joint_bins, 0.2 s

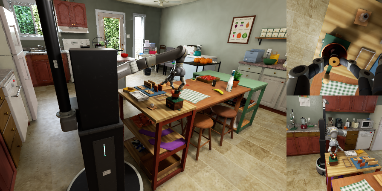R joints 50 86 -109 74 38 140 155, 95 -649 982, 0 0 -100, 90 43 0, 29, tips 0 -27 176, 30 122 159, 0 25 178, -30 125 157. Torso joints 709. Base. Camera -796 77 1362, 83 -40 -38, -42 -91 3

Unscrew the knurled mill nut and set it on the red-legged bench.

127 125 132 128 128 122 110 20 128 129 128 128 128 128 128 126 127 128 128 128 128 128 128 128
